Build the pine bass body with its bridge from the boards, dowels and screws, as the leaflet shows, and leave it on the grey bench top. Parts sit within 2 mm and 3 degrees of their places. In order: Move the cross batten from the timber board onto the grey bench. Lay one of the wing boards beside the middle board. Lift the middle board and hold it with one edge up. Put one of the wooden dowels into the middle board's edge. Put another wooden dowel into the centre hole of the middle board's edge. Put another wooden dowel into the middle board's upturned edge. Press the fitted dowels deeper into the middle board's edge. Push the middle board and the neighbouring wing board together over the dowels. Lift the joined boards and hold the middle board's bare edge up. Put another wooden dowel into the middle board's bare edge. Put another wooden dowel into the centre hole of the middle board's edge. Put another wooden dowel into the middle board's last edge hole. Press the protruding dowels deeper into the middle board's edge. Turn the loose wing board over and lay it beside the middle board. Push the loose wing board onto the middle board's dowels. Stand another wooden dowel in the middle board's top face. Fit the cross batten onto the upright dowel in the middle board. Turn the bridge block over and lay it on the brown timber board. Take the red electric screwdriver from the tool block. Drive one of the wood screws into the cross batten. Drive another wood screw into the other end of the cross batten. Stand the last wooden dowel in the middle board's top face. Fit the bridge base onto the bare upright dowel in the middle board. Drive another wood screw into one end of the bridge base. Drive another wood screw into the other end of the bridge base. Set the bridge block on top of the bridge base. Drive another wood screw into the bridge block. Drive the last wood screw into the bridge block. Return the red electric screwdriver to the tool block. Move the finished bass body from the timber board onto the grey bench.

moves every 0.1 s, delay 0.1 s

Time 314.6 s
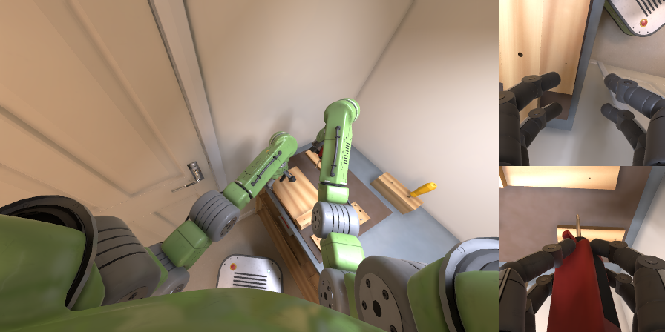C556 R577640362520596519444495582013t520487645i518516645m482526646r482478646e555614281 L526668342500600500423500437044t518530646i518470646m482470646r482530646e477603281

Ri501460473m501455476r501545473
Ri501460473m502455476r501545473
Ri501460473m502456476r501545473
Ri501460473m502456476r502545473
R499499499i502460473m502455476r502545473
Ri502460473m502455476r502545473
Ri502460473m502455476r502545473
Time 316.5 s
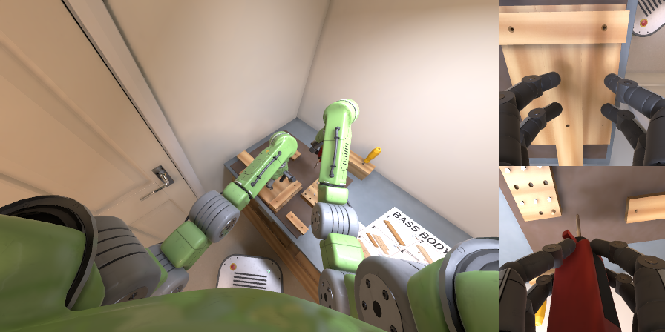C556 R576640362520596520443495582013t520487645i518516645m482526646r482478646e553614281 L525668341500600500423500437044t518530646i518470646m482470646r482530646e475603281

Ri502460473m502455476r502545473 B482485449
Ri502460473m502455476r502545473 B488489463
Ri502460473m502455476r502545473 B494494480
Ri502460473m502455476r502545473
Rt498526486i502460473m502455476r502545473
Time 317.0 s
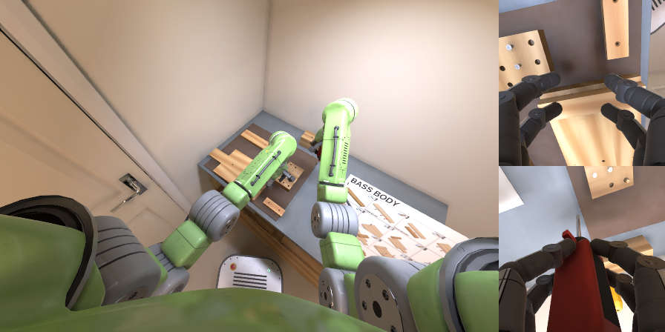C556 R576640363519596520443494582013t520487645i518516645m482526646r482478646e553614283 L525668343500600500423500437044t518530646i518470646m482470646r482530646e475603283

Ri502460473m502455476r502545473
Ri502460473m502455476r502545473
Ri502460473m502455476r502545473
Ri502460473m502455476r502545473
Ri502460473m502455476r502545473
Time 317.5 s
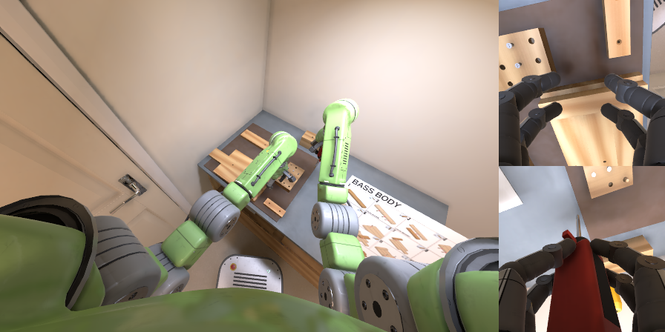C556 R577640362520596520443495582013t519487645i518516645m482526646r482478646e555614280 L526668341500600500423500437044t518530646i518470646m482470646r482530646e477603281

Ri502460473m502455476r502545473
Ri502460473m502455476r502545473
Ri502460473m502455476r502545473
R492499498i502460473m502455476r502545473 L493499498500499500500t500495500i500505500m500505500r500495500
R482500497i502460473m502455476r502545473 L482499496500496500500t500489500i500511500m500511500r500489500
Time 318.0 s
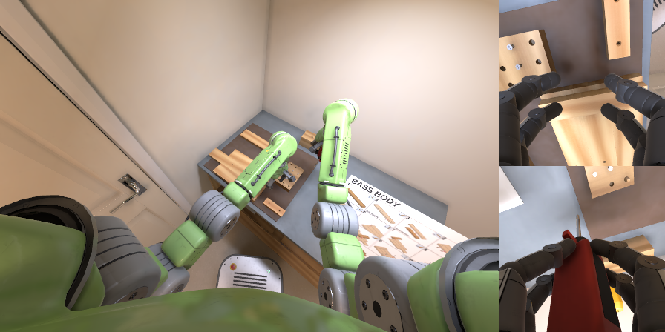C556 R577640362520596520443495582013t519487645i518516645m482526646r482478646e554614281 L525668342500600500423500437044t518530646i518470646m482470646r482530646e477603281

R469502496i502460473m502455476r502545473 L469499494500494500500t500489500i500512500m500511500r500488500
R457503496i502460473m502455476r502545473 L457499493500491500500t500489500i500511500m500511500r500489500
R450504496i502460473m503455476r502545473 L450500492500490500500t500497499i500505499m500504499r500495499
R448505497i502460473m503455476r502545473 L449501492500490500500t500499500i500501500m500501500r500499500
R452508497i502460473m503455476r502545473 L452500493500490500500t501500500i500501500m500501500r500499500
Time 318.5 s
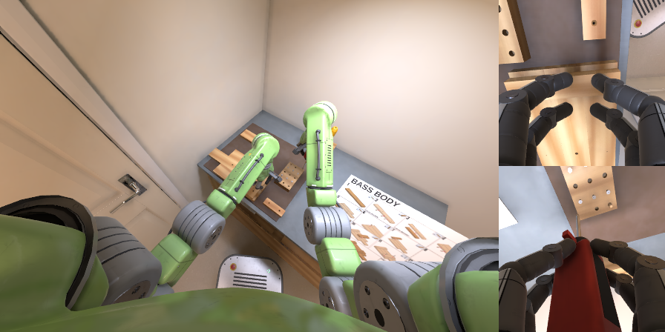C556 R560643361520596520443495582013t519487645i518516645m482526646r482478646e548615278 L508668339501600500431500428017t518516646i518483646m482483646r482517646e466604274

R460510497i502460473m503455476r502545473 L458500494500491501500t500496499i500506498m500506498r500494498
R469512497i502460473m503455476r503545473 L466500495500493501500t500499500i500501500m500501500r500499500
R479512498i502460473m503455476r503545473 L474500496499494501500t500499500i500502500m500501500r500498500
R488509498i503460473m503455476r503545473 L484500497t500497499i500505498m500505499r500495498
R495503498i503460473m503455476r503545473 L493500498t500501500i500500501m500499500r500500501
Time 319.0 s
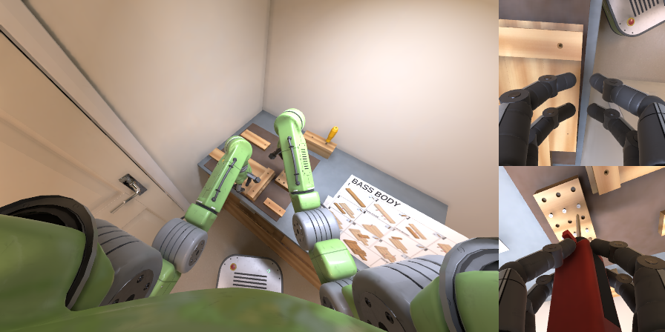C556 R540649360520596520443495582013t519487645i518516645m482526646r482478646e542616277 L488668337501600500443501418013t518515646i518486646m482485646r482514646e458608265

Ri503460473m503455476r503545473 Lt500497499i500504499m500504499r500496499
R500498499i503460473m503455476r503545473 Lt500501502i500497502m500498502r500503502e501527502
Rt497525486i503460473m503455476r503545473 Lt500499500i500502499m500502500r500498499e501528502
Ri503460473m503455476r503545473 Lt500501501i500497501m500498501r500503501
Ri503460473m503455476r503545473
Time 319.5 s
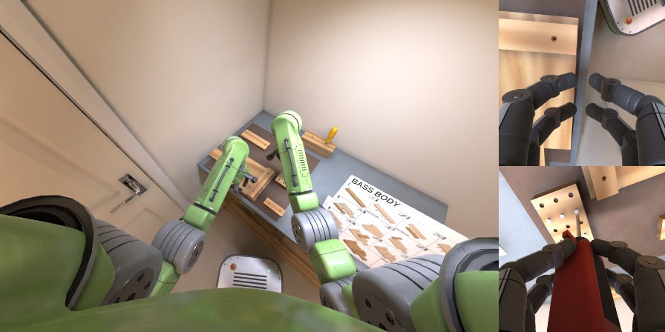C556 R539650360520596520443495582013t519487645i518516645m482526646r482478646e541616277 L486668336500600499443500418009t518514646i518488646m482487646r482512646e457608265

R501498498i503460473m503455476r503545473
Ri503460473m503455476r503545473
Ri503460473m503455476r503545473 L501500498
R500499499i503460473m503455476r503545473
Ri503460473m503455476r503545473
Ri503460473m503455476r503545473
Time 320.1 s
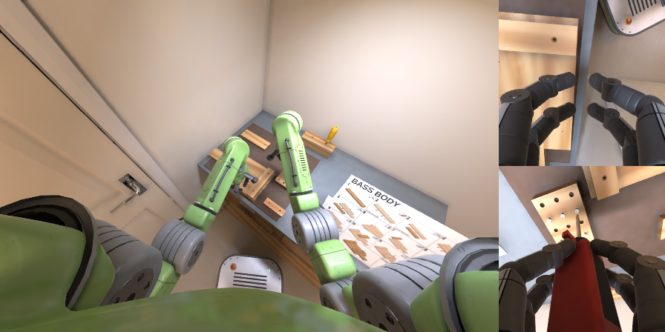C556 R539650360520596520443495582013t519487645i518515645m482526646r482478646e541616277 L487668336500600499443500418012t518514646i518486646m482486646r482514646e457608265

R499501498i503460473m503455476r503545473
R499504498i503460473m503455476r503545473
R500504498i503460473m503455475r503545472
R500503498i503460473m503455475r503545472
R500504498i503460473m503455476r503545473
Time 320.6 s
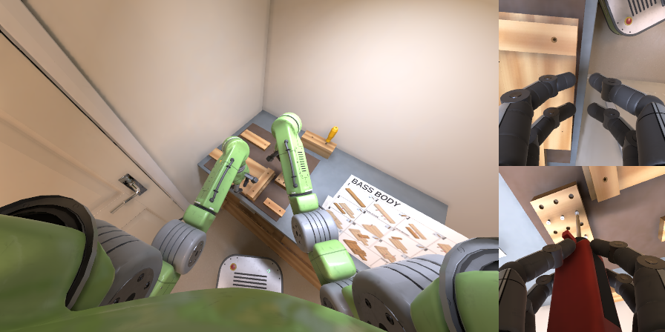C556 R539652360520596520443495582013t519487645i518515645m482526646r482478646e541617276 L487668336500600499443500418012t518514646i518486646m482486646r482514646e457608265

R500504499i503460473m503455476r503545473
R500504499i503460473m503455476r503545473
R500504499i503460473m503455475r503545472
R500504498i503460473m503455475r503545472
Ri503460473m503455475r503545472 L500499500
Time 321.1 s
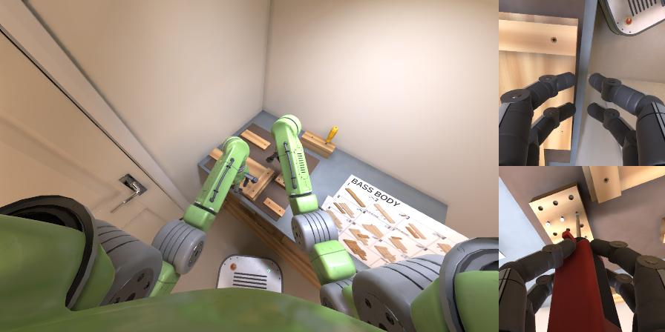C556 R539654360520596520443495582013t519487645i518515645m482526646r482478646e542618276 L487668336500600500443500418012t518514646i518486646m482486646r482514646e457608265

R500500499i503460473m503455476r503545473
R500496499499500501500i503460473m503455476r503545473 L500500501500499499500
R501488499i503460473m503455476r503545473 L502500508498494495500
R501479499500500500500i503460473m503455476r503545473 L504501517496489489500
R500474499i503460473m503455476r503545473 L507502526494485482500
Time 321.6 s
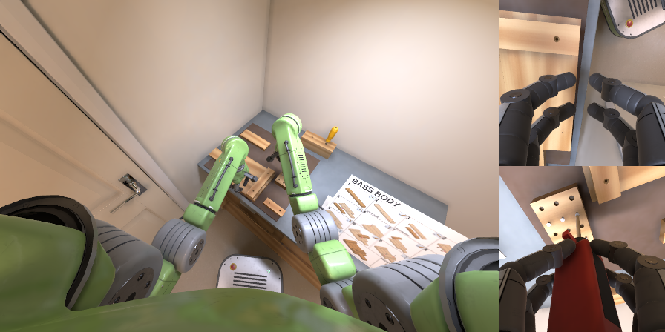C556 R539652360519596519443495582013t519487645i518515645m482526646r482478646e541617276 L487668338504600498446500416012t518514646i518486646m482486646r482514646e457608267

R497473498i503460473m503455476r503545473 L508503532492481477500
R491478493500499500500i503460473m503455476r503545473 L508503536492478475500
R483487488500497500500i503460473m503455475r503545472 L508505537492478475500
R473492481500495500500i503460473m503455475r503545472 L508512533494482479500
R466494476500494500500i503460473m503455476r503545473 L507519528496487485500
